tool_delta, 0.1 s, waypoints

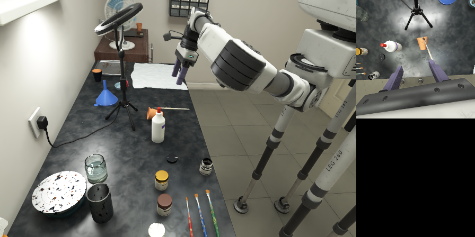R 27 360 774, -25 96 -10, -24 3 97, 67. Camera 577, 5 58 81, 100 -9 0

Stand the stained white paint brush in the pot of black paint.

R470527534502513492490
